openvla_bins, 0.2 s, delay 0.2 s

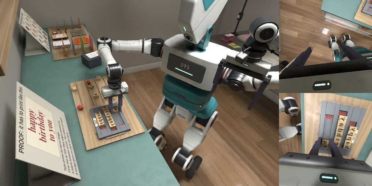R -131 94 1040, -5 77 63, -91 22 -34, 38. L 346 16 708, -5 77 63, -76 -43 48, 128. Base. Camera 779, 5 -77 -63

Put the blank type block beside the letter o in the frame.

120 114 124 127 137 134 75 128 128 128 128 128 128 255 128 128 128
